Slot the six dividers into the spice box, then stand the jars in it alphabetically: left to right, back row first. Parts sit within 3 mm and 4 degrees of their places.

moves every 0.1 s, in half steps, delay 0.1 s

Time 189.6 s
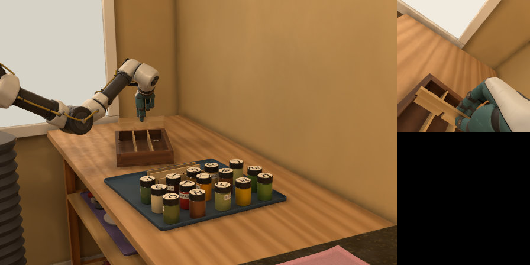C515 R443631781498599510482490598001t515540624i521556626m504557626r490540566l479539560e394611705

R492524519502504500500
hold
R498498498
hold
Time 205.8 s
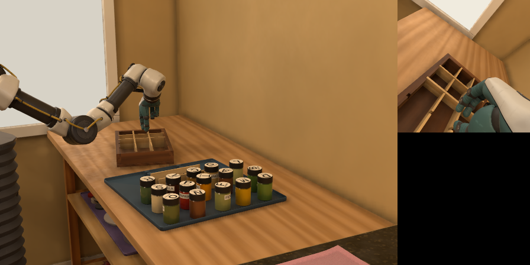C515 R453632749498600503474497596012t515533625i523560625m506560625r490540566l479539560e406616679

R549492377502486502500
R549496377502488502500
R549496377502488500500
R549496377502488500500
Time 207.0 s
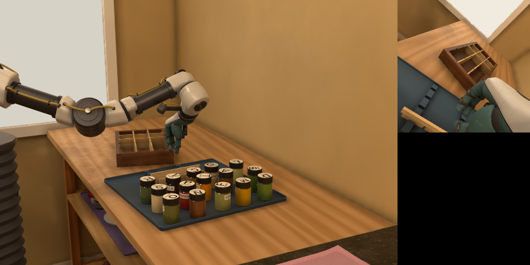C515 R481633681496600507451492587012t515533625i523560625m506561625r490540566l479539560e420594647

hold
hold
hold
hold
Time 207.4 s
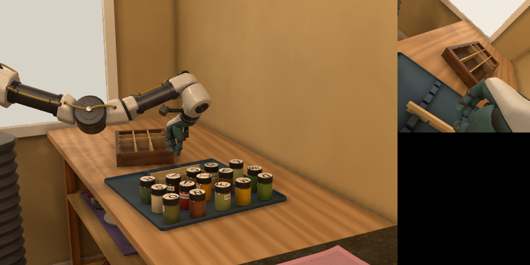C515 R482633681496600506451493587012t515533625i523560625m506561625r490540566l479539560e420594647

R492496501
hold
hold
hold
R494524499
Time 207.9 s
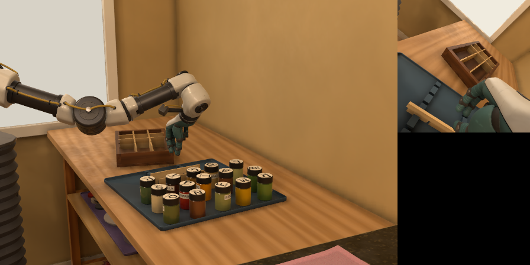C515 R481633681496600506451493587012t515533625i523560625m506561625r490540566l479539560e420595647

R494554499
R494570499
R496560498
R494544501
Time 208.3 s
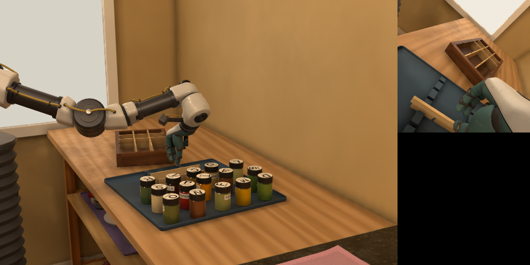C515 R481644681496600506451493587012t515533625i523560625m506561625r490540566l479539560e419598649

R494528501
R492512501
hold
hold
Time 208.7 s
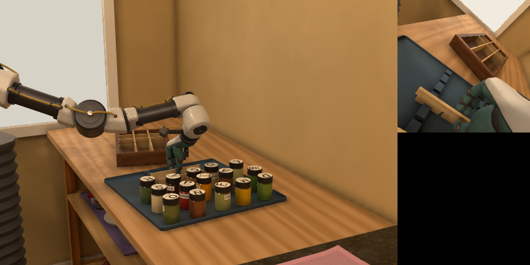C515 R481650681496600506451493587012t515533625i523560625m506561625r490540566l479539560e419599650

hold
R494496499
Rt501506500i498494500m498494501
hold
Rm499495500
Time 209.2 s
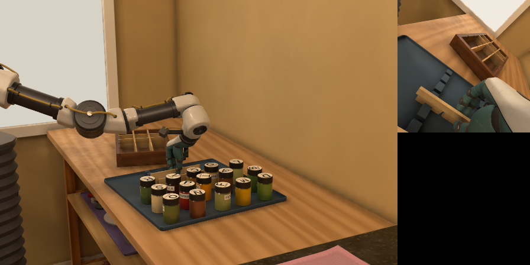C515 R481650681496600506451493587007t515536625i522557626m505558626r490540566l479539560e419599650

hold
Rt500504499i499498499m500498499
Rt500506499i499497499m499497499
Rt500507498m499497498
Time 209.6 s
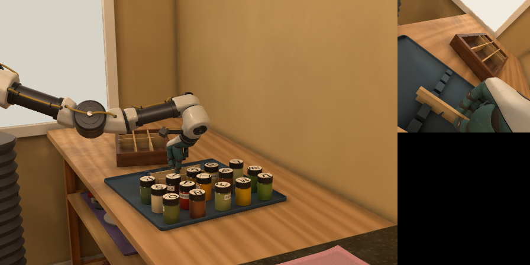C515 R481650681496600506451493587002t515538625i521555626m504555626r490540566l479539560e419599650

Rt500508497i500496499m500496498
Rt500509496i500495498m501496497
Rt500509496
hold
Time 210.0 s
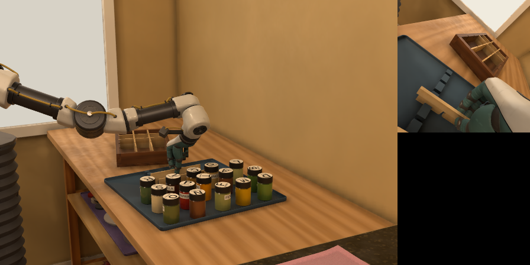C515 R481650681496600506451493587001t515539624i521554625m504555625r490540566l479539560e419599650

hold
hold
R494484499
R494470501
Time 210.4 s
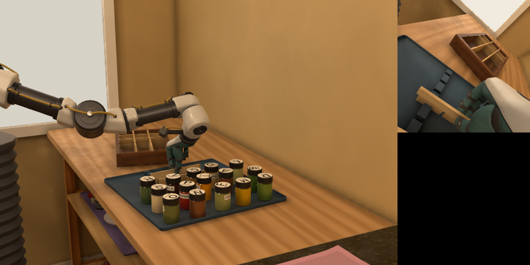C515 R481650681496600506451493587001t515539624i521554625m504555625r490540566l479539560e419599650

R494446503
R489428511502504500500
R477420534502510500500
R464424562502512500500
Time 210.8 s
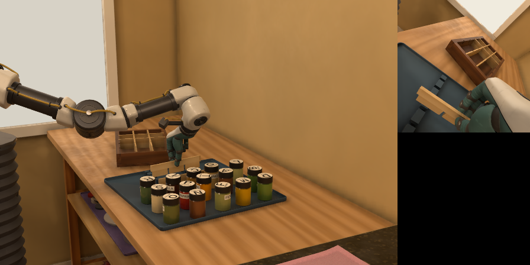C515 R480637684497600506453493588001t515539624i521555625m504555624r490540566l479539560e419598644

R451438593502514502500
R442456612502514502500
R439476620502514502500
R439486622502516500500
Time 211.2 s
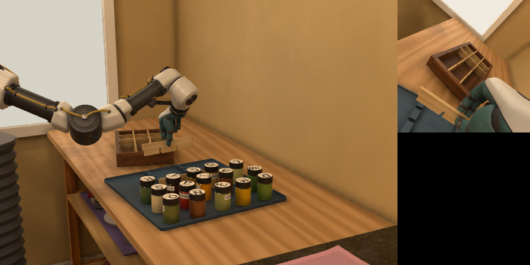C515 R471629702497600507461492592001t515539624i521555625m504555624r490540566l479539560e416604644

R439492620502516500500
R439494620502516502500
R441494620502514502500
R441498620502514500500
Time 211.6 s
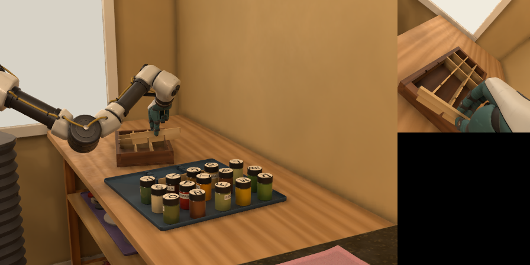C515 R460628726497600508471491595001t515539624i521555625m504555624r490540566l479539560e412614659

R441502618502514500500
R444510610502514500500
R457522580502512500500
R473532551502510498500
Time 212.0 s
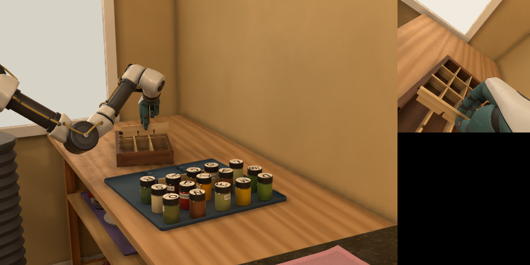C515 R449630749497600510481490598001t515539624i521555625m504555624r490540566l479539560e402621678

R488524519
R495508507
hold
hold
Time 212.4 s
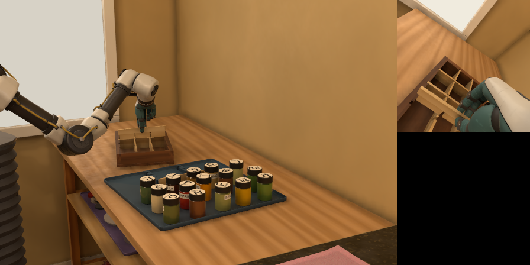C515 R447634754498599510484490598001t515539624i521555625m504555624r490540566l479539560e400623680

hold
hold
R500496498
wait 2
R498496500
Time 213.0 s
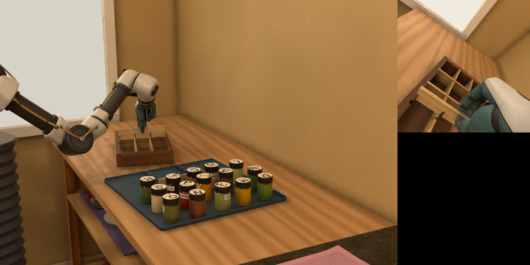C515 R447634754499599510484490598001t515539624i521555625m504555624r490540566l479539560e400623680

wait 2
R496508500498498504500
R496520500495496507500
R498516500
R498504500
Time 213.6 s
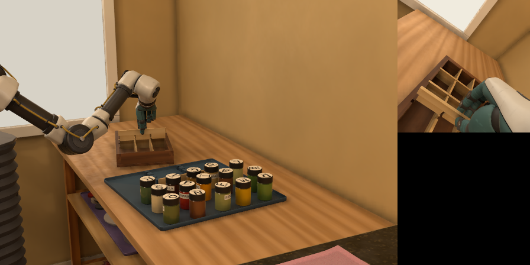C515 R447637754495600508482492598001t515539624i521555625m504555624r490540566l479539560e400623681

hold
hold
R498498500
R498504500
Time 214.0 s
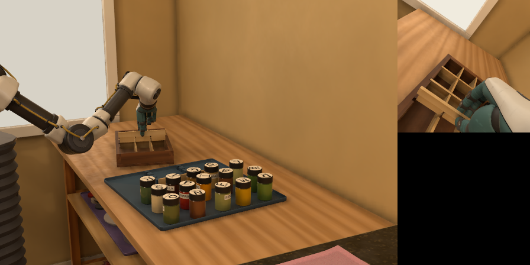C515 R447638754495600508482492598001t515539624i521555625m504555624r490540566l479539560e400623681

R496510500
R496516498
R496520498
R498520498
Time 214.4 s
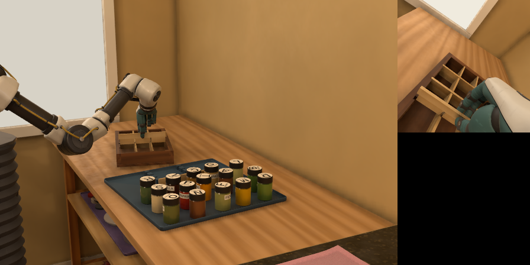C515 R447641754495600508482492598001t515539624i521555625m504555624r490540566l479539560e399624680

R498516498
R498510498
R496504500
R496500504
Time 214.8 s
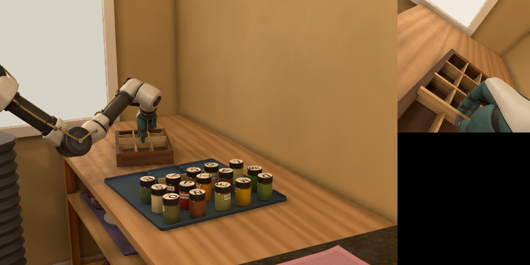C515 R447644754495600508482492598001t515539624i521555625m504555624r490540566l479539560e398625680

hold
R498498500
hold
hold
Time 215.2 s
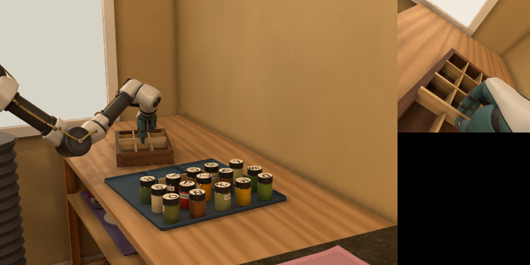C515 R447645754495600508482492598001t515539624i521554625m504555624r490540566l479539560e398625680

hold
R498500498500500502500
R498504496
R498508498
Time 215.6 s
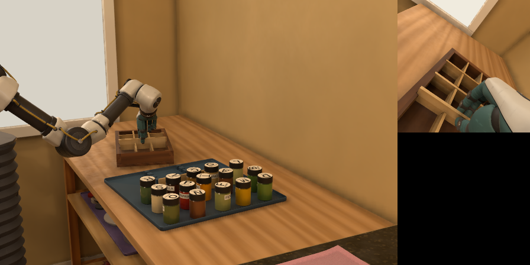C515 R447645754495600508482491598001t515539624i521555625m504555624r490540566l479539560e398625680

R498508500
R496510500
R496510500
hold
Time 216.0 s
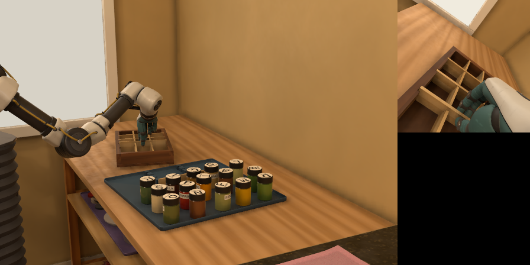C515 R447648754494600508482491598001t515539624i521555625m504555624r490540566l479539560e398626679

hold
hold
Rt499500500i500499500m500500501
Rt500499500i500499500m500499500
R498496498t500498500i500502500m500502500
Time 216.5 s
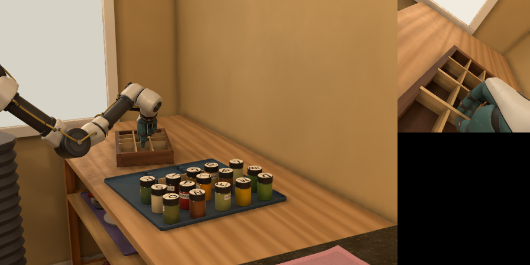C515 R447648754494600508482491598002t515537624i521555626m504555625r490540566l479539560e397626679

R498492498t500497500i499504500m500504500
R500468498500498498500m500503500
R501442492500496498500i500503500m500502500
R511428471498494496500t500499500i502502500m501502500
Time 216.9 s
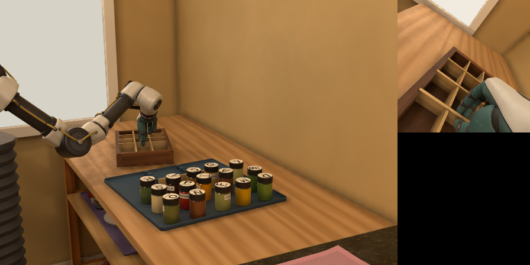C515 R447643753495600508481491598009t515535624i520559626m504558625r490540566l479539560e399624680

R525430443497492494500m502502500
R540442412497490492500t500499500i502501500
R550460391497488490500i502501500
R553476380495488490500
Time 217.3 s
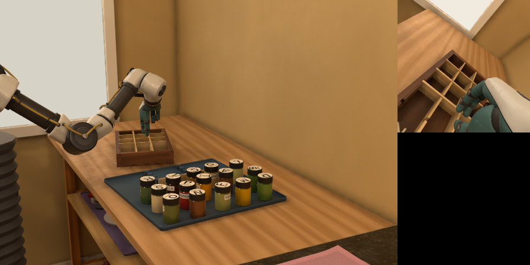C515 R455632738500600506474495596011t515534624i523560625m506560625r490540566l479539560e408618667

R555488378495488490500i501500500
R555492378497488490500
R555496380497488490500
R555496380497488490500
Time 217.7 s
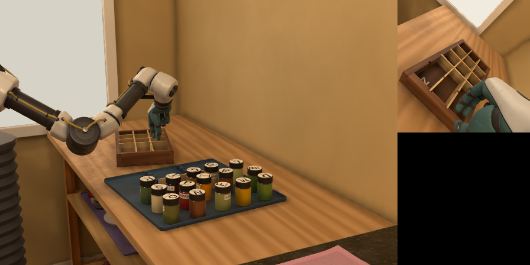C515 R467631713506600503466499594011t515534624i524560625m506560625r490540566l479539560e414609647

R555496378497488490500
R553496378497488490500
R553496378497488490500
R553498380497488490500
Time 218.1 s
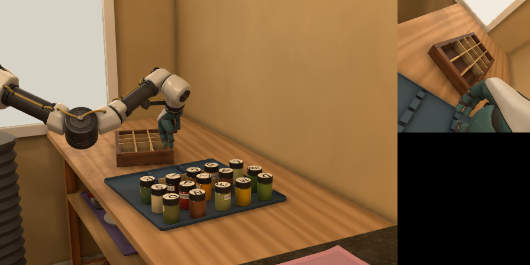C515 R479631689513599502458503591011t515534624i524560625m506560625r490540566l479539560e416599633

R551498387497490490500
R540504410499490492500
R526510435499492494500
R511508467
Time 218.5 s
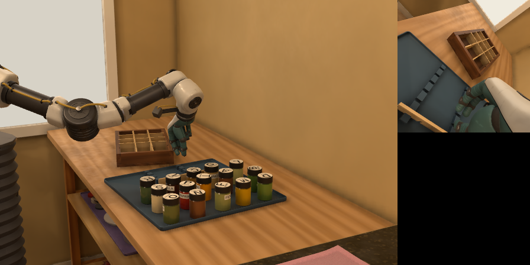C515 R488633669518598503452506588011t515534624i524560625m506560625r490540566l479539560e417593631

hold
R494496501498500498500
hold
hold
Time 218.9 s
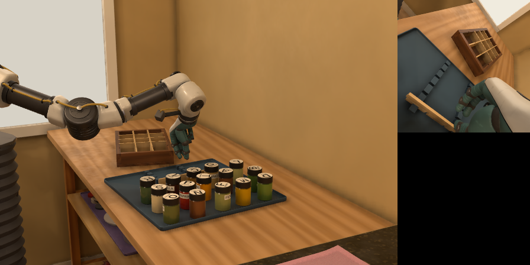C515 R489633668519598502452507587011t515534624i524560625m506560625r490540566l479539560e417593631

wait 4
R494496499
hold
hold
hold
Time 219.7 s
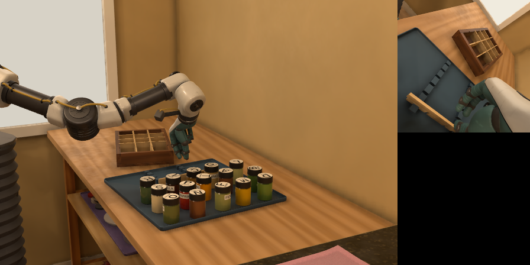C515 R488633668519598502452507587011t515534624i524560625m506560625r490540566l479539560e417593631

R494526501
R494556501
R494572501
R496562500
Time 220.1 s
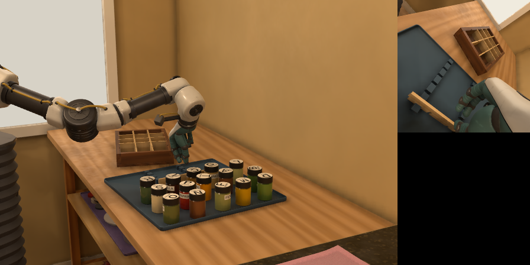C515 R488641668518598502452507587011t515534624i524560625m506560625r490540566l479539560e416597632

R496546498
R496530498
R496512498
R494502501
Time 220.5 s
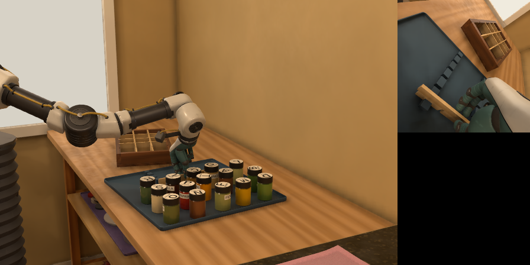C515 R488650668519598503452507587011t515534624i524560625m506560625r490540566l479539560e416600634

hold
hold
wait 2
Rt501506500i497494499m498494500
hold
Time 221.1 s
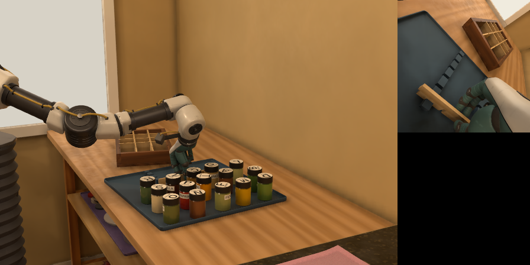C515 R488651668519598502452507587009t515535624i523559625m505559625r490540566l479539560e416600634

Ri498494499
Ri500498500m500498500
Rt500504500i500494499m500497500
Rt500506500i499493499
Rt500507499m500496499
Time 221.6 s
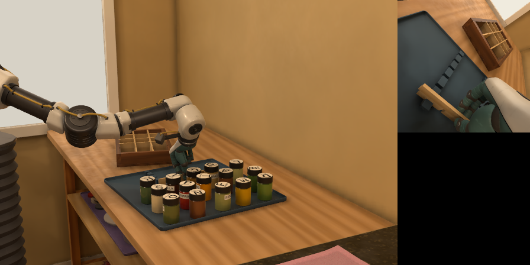C515 R488650668519598502452507587002t515537625i521554625m504555626r490540566l479539560e416600634

Rt500509498
Rt500510496i499496499m501497498
Rt500507496i500497498m501498497
hold
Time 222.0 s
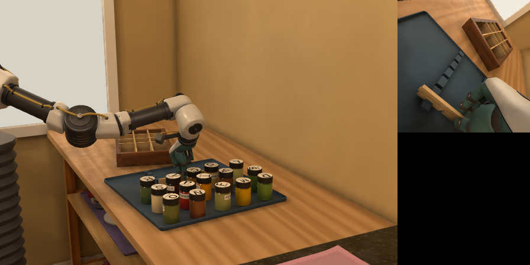C515 R488650668519598502452507587001t514538625i520554626m504554626r490540566l479539560e416600634

hold
hold
hold
hold
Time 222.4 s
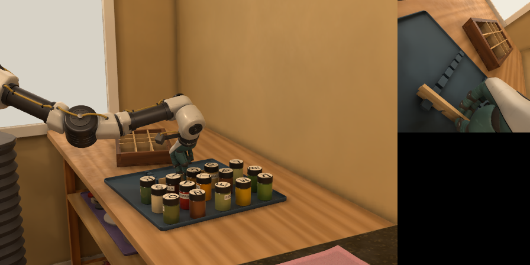C515 R488651668519598502452507587001t514538624i521554625m505554624r490540566l479539560e416600634

R496494498
hold
hold
hold
R496484498
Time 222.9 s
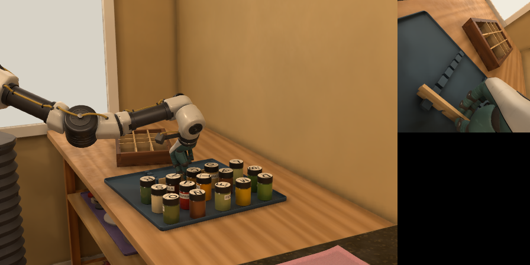C515 R488650668519598502452507587001t515538624i521554625m505554624r490540566l479539560e416600634

R496470498
R494446501500502500500
R489428509502504502500
R475418535504508502500
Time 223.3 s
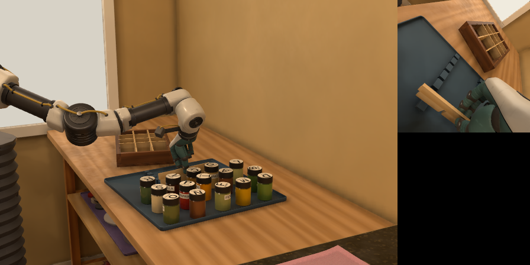C515 R488642669518598502453507588001t515538624i521554625m505554624r490540566l479539560e416596631

R462420562506510501500
R444438590506512501500
R436456607506514503500
R431474619506514503500
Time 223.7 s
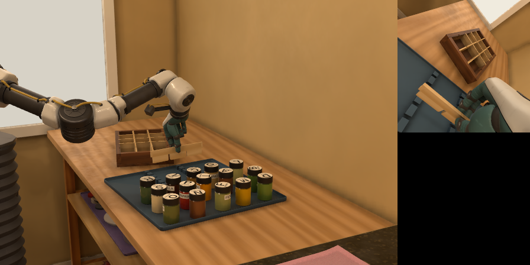C515 R479629685517598504460503592001t515538624i521554625m505554624r490540566l479539560e414594624

R433484619506514503500
R431492619508514503500
R431496619508514503500
R431496619508514501500
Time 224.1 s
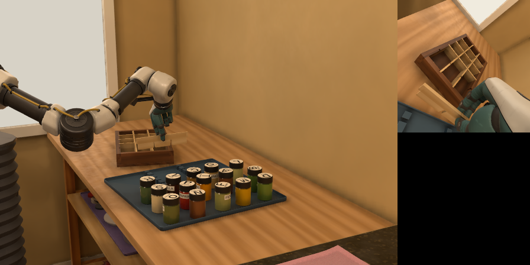C515 R466628709516598507469498595001t515538624i521554625m505554624r490540566l479539560e413604632

R433496619506514501500
R435502615506512501500
R438512608506512501500
R453526579506510499500
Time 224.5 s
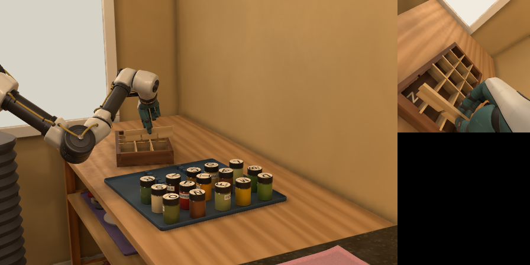C515 R453629733515598510478494597001t515538624i521554625m505554624r490540566l479539560e406621654

R468532547504508500500
R486524519
R495508507502502500500
hold
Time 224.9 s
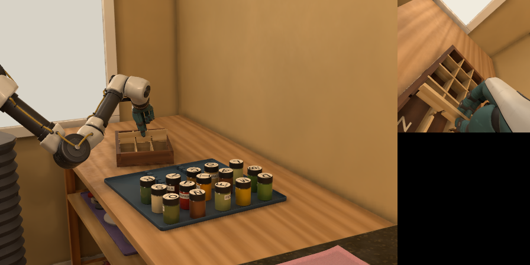C515 R449634739516598511482492598001t515538624i521554625m505554624r490540566l479539560e401627660

hold
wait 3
R498498500
hold
R498498500
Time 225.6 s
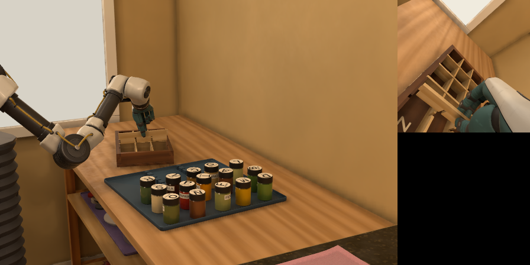C515 R449635739516598511482491598001t515538624i521554625m505554624r490540566l479539560e401627660

hold
hold
R498508502492500503500
R498518502486502505500
R496516504488500503500
